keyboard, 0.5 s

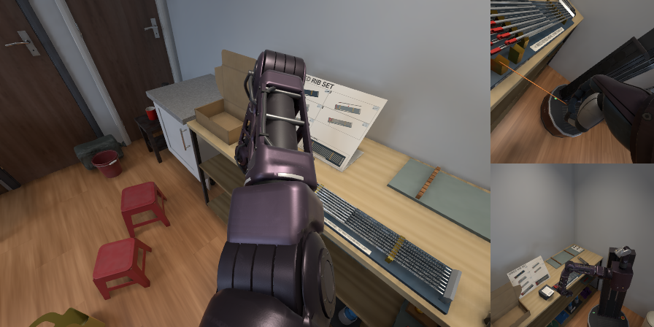R 70 554 387, -2 100 -1, 57 0 -82, 0, tips 15 35 90, 17 43 92, 5 37 55, -8 35 49, -18 35 44. Base. Head -72 42. Camera 1330, 0 67 74, 100 0 0

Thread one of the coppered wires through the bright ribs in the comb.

> d15 w14
